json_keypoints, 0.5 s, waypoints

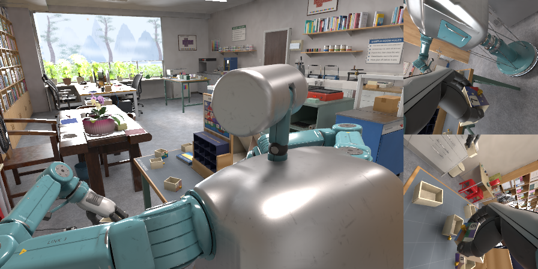R 450 -179 131, 28 -19 -94, 57 82 0, 48, tips 16 15 124, 21 78 125, 3 78 125. L 450 301 133, 28 -19 -94, 57 83 0, 48, tips 15 -15 124, 21 -78 125, 4 -78 125. Base. Camera -265 350 628, 84 -44 -30, -47 -88 -3
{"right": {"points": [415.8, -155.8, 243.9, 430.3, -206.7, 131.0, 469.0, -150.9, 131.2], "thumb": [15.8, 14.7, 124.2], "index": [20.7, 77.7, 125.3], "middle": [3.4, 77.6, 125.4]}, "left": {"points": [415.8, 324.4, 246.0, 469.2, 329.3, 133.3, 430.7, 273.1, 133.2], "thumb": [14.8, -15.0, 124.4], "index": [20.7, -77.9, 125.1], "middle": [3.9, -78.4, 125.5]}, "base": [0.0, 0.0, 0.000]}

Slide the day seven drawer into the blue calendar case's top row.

{"right": {"points": [415.8, -155.7, 244.0, 434.4, -200.7, 131.2, 464.9, -156.7, 131.4], "thumb": [16.7, 33.9, 121.2], "index": [21.1, 65.4, 123.5], "middle": [3.6, 70.0, 123.7]}, "left": {"points": [415.9, 324.8, 245.9, 464.9, 323.4, 133.3, 434.8, 279.6, 133.2], "thumb": [15.4, -34.0, 121.4], "index": [20.3, -65.6, 123.2], "middle": [4.3, -71.2, 123.4]}, "base": [7.1, 36.8, -0.092]}
